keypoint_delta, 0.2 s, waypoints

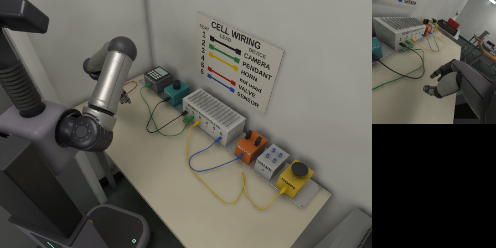R -271 751 865, 25 94 23, 67 0 -75, 13, tips 12 22 104, 13 57 106, 5 37 62, -8 34 55. Base. Camera 905, 0 72 69, 100 1 0

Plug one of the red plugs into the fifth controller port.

R492512499501497508490502511t500500500i500500500m500499500r500500500 B500500500
